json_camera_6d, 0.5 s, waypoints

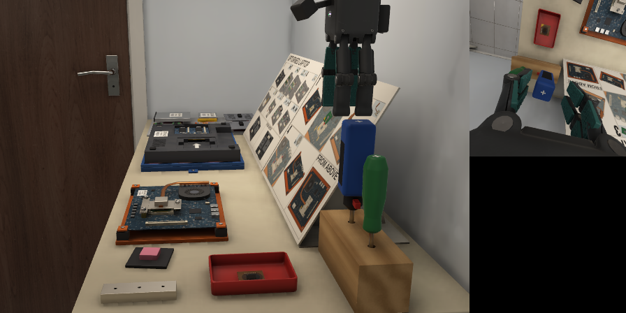R 157 -80 713, 0 96 26, -3 -26 96, 67. Base. Camera 365, 0 -97 -26
{"arm": {"position": [0.157, -0.080, 0.713], "rotation": [-1.000, 0.007, -0.026, -0.027, -0.265, 0.964], "gripper": 0.067}, "base": [0.000, 0.000, 0.000]}

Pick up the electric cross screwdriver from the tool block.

{"arm": {"position": [0.169, -0.066, 0.715], "rotation": [-1.000, -0.005, 0.024, 0.025, -0.268, 0.963], "gripper": 0.063}, "base": [0.001, 0.000, 0.000]}
